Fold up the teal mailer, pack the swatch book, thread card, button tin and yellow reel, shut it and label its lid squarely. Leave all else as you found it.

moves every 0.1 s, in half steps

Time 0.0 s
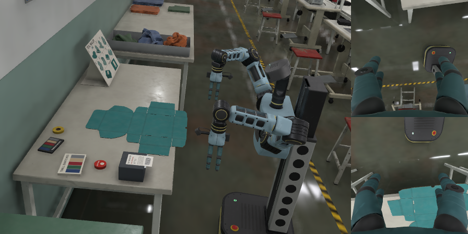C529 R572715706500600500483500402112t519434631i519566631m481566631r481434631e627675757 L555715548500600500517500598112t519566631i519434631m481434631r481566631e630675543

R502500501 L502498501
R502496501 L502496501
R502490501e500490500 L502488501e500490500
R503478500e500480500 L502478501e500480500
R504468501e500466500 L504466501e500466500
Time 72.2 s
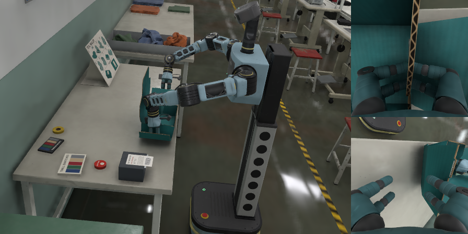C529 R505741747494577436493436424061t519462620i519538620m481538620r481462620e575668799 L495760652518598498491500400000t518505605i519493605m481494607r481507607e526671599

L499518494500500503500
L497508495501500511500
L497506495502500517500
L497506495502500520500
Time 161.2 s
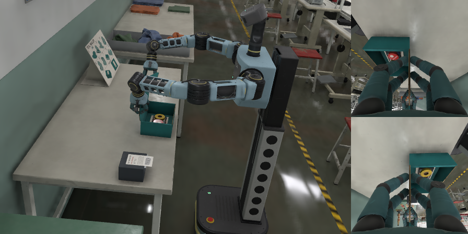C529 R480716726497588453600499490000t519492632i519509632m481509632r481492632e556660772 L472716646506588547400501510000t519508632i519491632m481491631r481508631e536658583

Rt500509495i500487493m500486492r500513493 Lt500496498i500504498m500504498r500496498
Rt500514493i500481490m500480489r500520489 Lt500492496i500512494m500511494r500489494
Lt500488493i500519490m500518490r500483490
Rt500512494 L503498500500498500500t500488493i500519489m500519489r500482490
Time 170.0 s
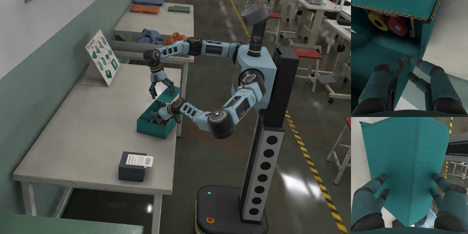C529 R501710683534594491590465476089t519448631i519552631m481553631r481447631e540659738 L491727656441556558456539419000t519507630i519494630m481489631r481502629e559680558

Li498531477m498537473r499488495
Li498531476m498537473r499487494
L503498503500500500500i498531476m498537473r499487494
Li498531476m498537473r499487494
Li498531476m498536473r499487494
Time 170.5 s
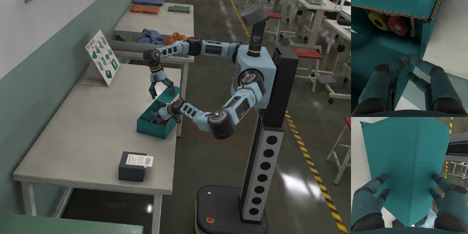C529 R501710683534594491590465476089t519448631i519553631m481553631r481447631e540658738 L491727656440555559456538419000t519507630i519494630m481490631r481502629e560681558

Li498531477m499536473r499487494
Lt501481491i498530478m499535475r499487495
R511500496499506502500 Lt500491496i499516491m499519490r499494497
R523502488499514502500 Lt500501500i500499500m500499500r500501500
R524500486499516502500 Lt500502500i500498500m500498500r500502500
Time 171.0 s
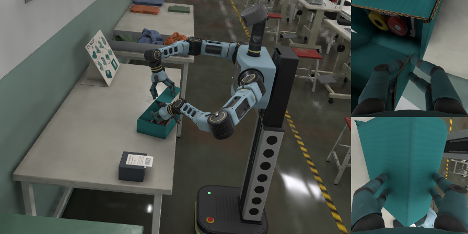C529 R503710681534594490589465472089t519448631i519553631m481553631r481447631e540659739 L491727656440555559456538419001t518509631i519492631m481488631r481503629e560681558

R518500491500512500500 Lt500504500i500496500m500496500r500504501
Lt500510500i500490500m500491499r500513501
L502500501t500511500i500490500m500491499r500516501
R504500501 Lt500510500m500491499r500512501
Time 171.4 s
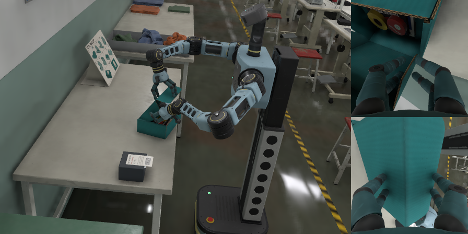C529 R504710680533594488588465469090t519447631i519553631m481553631r481446631e541659741 L491727656441555559456539419020t518519631i519483631m481480631r481515630e560681558

Lt500506500r500506501
Rr500502500 L518502494498496496500m500496500
L541508482497496495500t500499500i500503499m500503500r500498500e528510484
Rr500502501 L565510471t500491498i500513496m500513497r500489496e551514472
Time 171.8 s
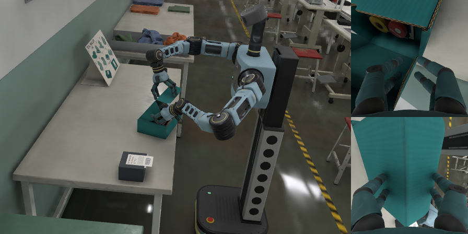C529 R504710681533594488588465469090t519447631i519553631m481553631r481447631e541659741 L495728654441557557458539418024t518522631i519482631m481477631r481518631e561681557

Rr500502501 L582506466t500484495i500522491m500523492r500479491e569512463
Rt500501500 L574502457500500497500t500482493i500524488m500526489r500476488e570498462
L550500445499502494500t500504502i500490503m500494503r500509503e563478461
Rr500501500 L520502428496508486500m500489504r500516506e549458465
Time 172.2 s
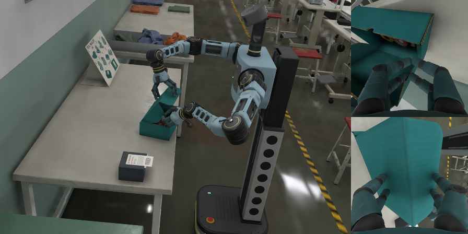C529 R504710680533594488588465469089t519448631i519553631m481553631r481448632e541659741 L506729646443559557458539418003t518513629i519493627m481486629r481508627e573681550

Rr500499499 L493502414492512478500i500484506m500488505r500519507
L475498407491514470500m500493502r500509503
Rr500499500 L468490409492516468500r500502500
L473488429494514472500m500502499r500498499
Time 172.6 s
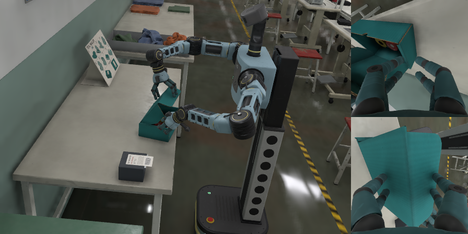C529 R504710680533594488588465469089t519448631i519553631m481553631r481447631e541659741 L504730631456569557459541419021t518519631i519482631m481477632r481521632e578672545

L482486452496512479500m500504499
L492490475497508487500
Rm500499501 L498494490
hold
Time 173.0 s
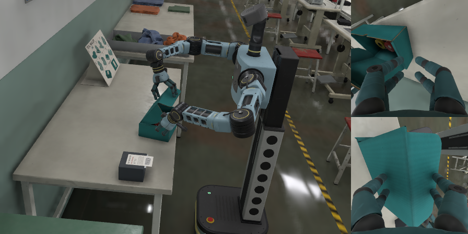C529 R504710680533594488588465469089t519448631i519553631m481553631r481447631e541659741 L501728625467574558458544421021t518519631i519481631m481480631r481520631e578670545

hold
hold
Rm500499500
hold
R502502504m500498500 L502498504
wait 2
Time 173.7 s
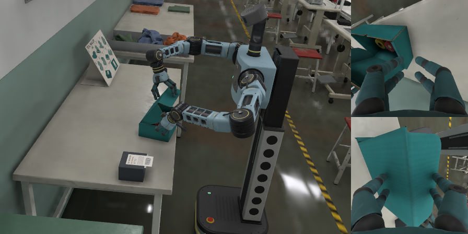C529 R504711681533594488588465469089t519448631i519553631m481553631r481447631e541659741 L501728625467574558458544420021t518519631i519481631m481480631r481519631e577670545

R502500504
hold
hold
R509500476502492507500t500501500i500498500r500501500
R514504455504484514500t500505501i500492501m500492501r500507501
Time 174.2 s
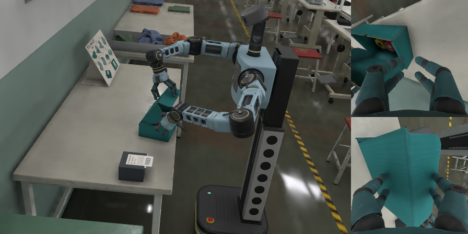C529 R504711680533594489589465470089t519448631i519553631m481553631r481447631e540659741 L501728625467574558458544420021t518519631i519481631m481480631r481519631e577670545

R521516452510486529500t500506501i500490501m500491501r500509501
R527528470513492544500t500506501i500491501m500491501r500509501 L503500500
R529536487514498558500t500506500r500508500
R525542495515498564500t500505500i500495500m500494500r500507500
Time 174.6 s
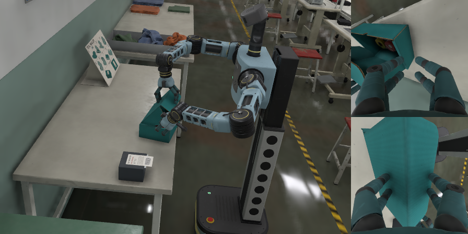C529 R507715674510599498596489474076t519453632i519545632m481546632r481453632e541656741 L501728625467574558458544421021t518519631i519481631m481480631r481519631e577670545

R520542498517500565500t500505500i500494500m500494500r500507500
R517542498517500565500t500505499i500493499m500493499r500507499
R515538497515500561500t500505499i500492499m500493499r500507499
R513536497513498554500t500506499i500492499m500492499r500507499
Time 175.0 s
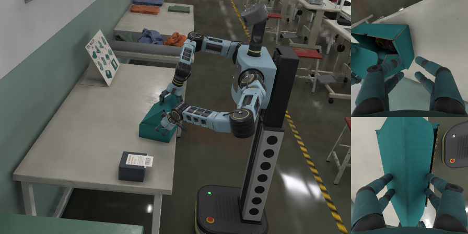C529 R509721673476597507593525474065t519459631i519540631m481541632r481460631e541653742 L501728625467574558458544420021t518519631i519481631m481480631r481519631e577670545

R511530499511498543500t500507499i500491499m500491499r500509499
R508524499509500533500t500506500
R506516499505500519500
Rr500506500
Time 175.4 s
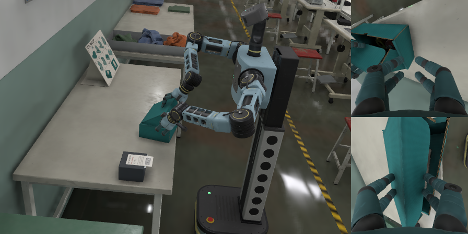C529 R510726673452587513584550477054t519464631i519534631m481535631r481464631e540653738 L501728625467574558458544420021t518519631i519481631m481480631r481519631e577670545

hold
hold
R508508494502500501500
R514516486502500504500
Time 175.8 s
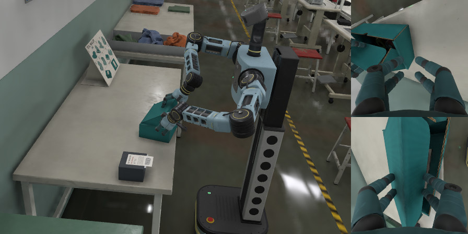C529 R511727673450585513582552478054t519464631i519534631m481534631r481464631e540653737 L501728625467574558458544420021t518519631i519481631m481480631r481519631e577670545

R517520485502500501500
R516520490498500496500
R514520496498500490500m500497500
R514518499495500483500i500497500m500498500r500504500
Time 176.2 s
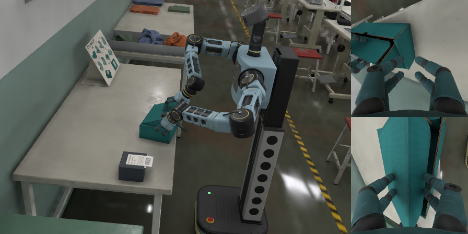C529 R513730670450586513583551478054t519464631i519534631m481534631r481464631e540655734 L501728625467574558458544420021t518519631i519481631m481480631r481519631e577670545

R517514498491500467500t500501500i500499500m500499500r500501500
R518512497486500450500t500499500i500501500m500501500r500499500
R514510499483500442500
R511510499483500442500r500501500
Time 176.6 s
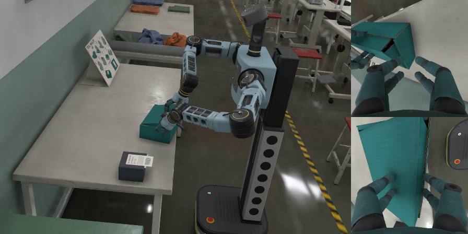C529 R516733670473596508593528475056t519462631i519534631m481534631r481462631e540659738 L501728625467574558458544420021t518519631i519481631m481480631r481519631e577670545

R504508501485500449500t500501500
R503510500487500459500t500502500i500501500m500501500r500503500
R502514501491500470500t500504500i500496500m500496500r500506500
R502516501492500478500t500507499i500490499m500490499r500511499
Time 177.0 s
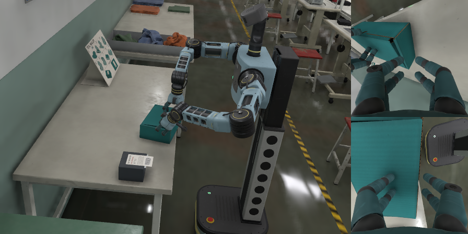C529 R517735669499600500596501474056t519463631i519534631m481535631r481462631e541663740 L501728625467574558458544420021t518519631i519481631m481480631r481519631e577670545

R503516503496500486500t500507499r500512499
R503514503i500496500m500495500r500509500
R503510503t500496501i500508501m500508501r500497501
Rr500494501
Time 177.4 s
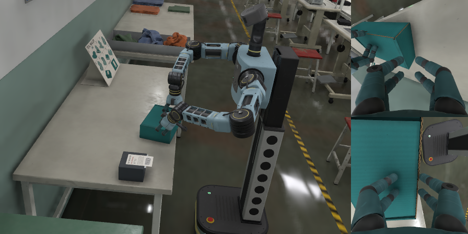C529 R517736669505600498596495474043t519469630i519528630m481528631r481469630e541665740 L501728625467574558458544420021t518519631i519481631m481480631r481519631e577670545

Rt500494501r500493501
Rt500494501r500493501
Rt500494501
R501508506502498501500t500494501r500493501
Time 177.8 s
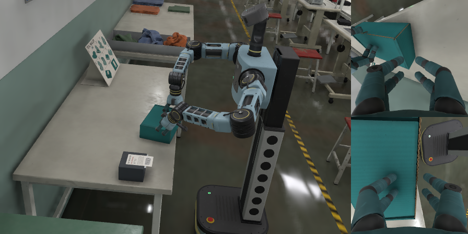C529 R518736669504600499596495474053t519466631i519535631m481535631r481466631e541665740 L501728625467574558458544420021t518519631i519481631m481480631r481519631e577670546

R507502513504500514500t500494501
R515496523508500528500t500494501
R520496532511502537500r500495500
R521498538511500543500t500501500r500500499e503466518
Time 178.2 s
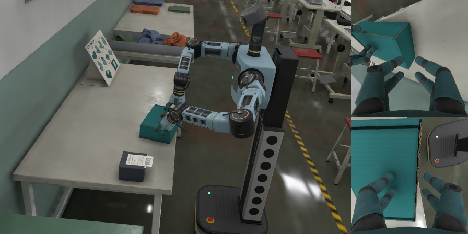C529 R518736671494600502596506474059t519461632i519536631m481536631r481461632e541662743 L501728625467574558458544421021t518519631i519481631m481480631r481519631e577670545

R517504530511500543500t500503499r500503499 L504496501500500500500
R509510520511500540500 L504498501
R491508508507500529500
R475504505t500501500
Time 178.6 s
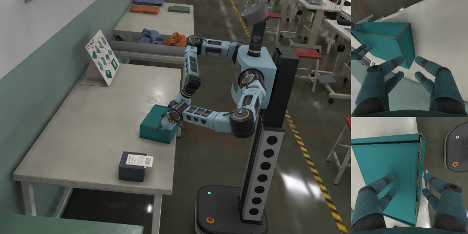C529 R520737676467594509591534475056t519463631i519536631m481536631r481463631e541659743 L501728625467574558458544421021t518519631i519481631m481480631r481519631e577670545

R461500504
R457500506
R459500506
R466498503
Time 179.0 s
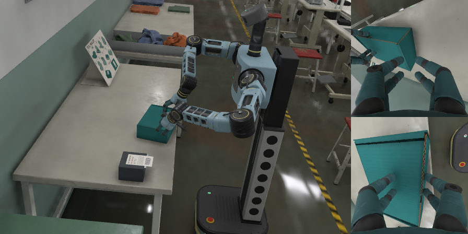C529 R512738677466593509590536475056t519464631i519537631m481537631r481463631e541659743 L501728625467574558458544421021t518519631i519481631m481480631r481519631e577670545

R479498504
Ri500499500m500498500
R499500502
hold
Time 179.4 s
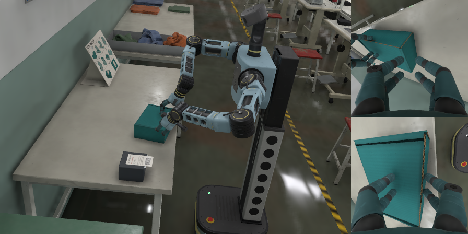C529 R510737677466593509590536475056t519464631i519536631m481537631r481463631e541659743 L501728625467574558458544421021t518519631i519481631m481480631r481519631e577670545

hold
R502468501
R500438500502500501500t500506500i500494500m500499500r500506501
R496416489504502511500t500512500i500488500m500500499r500512500
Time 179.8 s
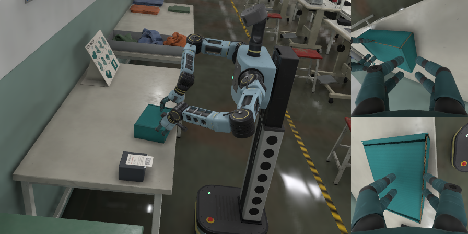C529 R509731677465593510590536476051t519467631i519534631m481536631r481466631e541657743 L501728625467574558458544421021t518519631i519481631m481480631r481519631e577670545

R492420475508502525500t500512500i500488500m500501500r500512500e496454463
R482444452515504545500t500502499i500496499m500494499r500504499e492460418
R472472433521506563500t500508498i500486497m500480497r500514497e491482379
R466494421523508573500t500502500i500497500m500490500r500504500e497506348
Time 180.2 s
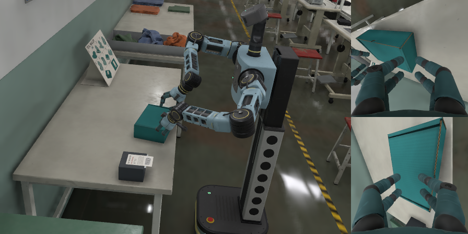C529 R505722668441579519575562478029t519477630i519522630m481526630r481478630e540650732 L501728625467574558458544420021t518519631i519481631m481480631r481519631e577670545

R466502421522506575500t500504500i500495500m500496500r500505500
R475502433518504564500t500511497i500485495m500488497r500515495
R482500449514502550500t500501500i500498500m500497500r500502500
R490498471508500532500t500497501i500504501m500499501r500496501
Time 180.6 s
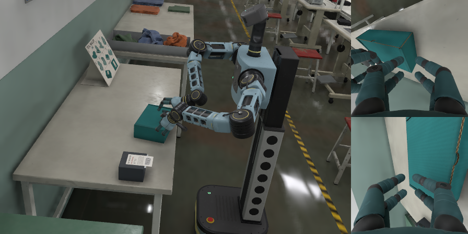C529 R499722657419551529548586484016t519483630i519514629m481519629r481486629e542654709 L501728625467574558458544421021t518519631i519481631m481480631r481519631e577670545

Rr500491503
hold
Ri500503501
hold
hold
